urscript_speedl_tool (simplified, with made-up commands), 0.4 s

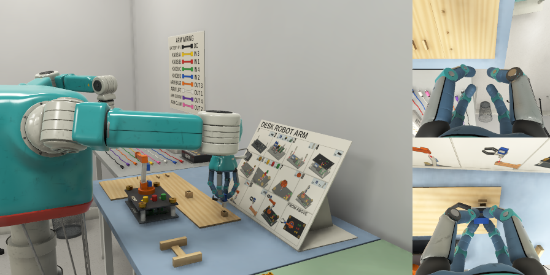R 51 384 1105, 3 100 -4, -33 -3 -94, 14, tips 0 -13 122, 13 0 122, 0 14 122, -14 0 123. L -369 288 1439, 1 100 5, -34 5 -94, 29, tips 0 21 123, 21 0 123, 0 -22 123, -21 0 123. Base. Camera 450, 0 19 98, 100 1 0

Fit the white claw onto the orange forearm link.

right: speedl(in_tool([-0.158, -0.024, -0.106, 0.02, -0.03, 0.04]), a=5)
right: rq_move(255)
right: set_thumb([0.000, 0.000, 0.000])
right: set_index([0.000, 0.000, 0.000])
right: set_middle([0.000, 0.000, 0.000])
right: set_ring([0.000, 0.000, 0.000])
left: speedl(in_tool([0.000, 0.000, 0.000, 0.00, 0.00, 0.00]), a=5)
left: rq_move(196)
left: set_thumb([0.000, 0.000, 0.000])
left: set_index([0.000, 0.000, 0.000])
left: set_middle([0.000, 0.000, 0.000])
left: set_ring([0.000, 0.000, 0.000])
set_base([0.000, 0.000, 0.000])
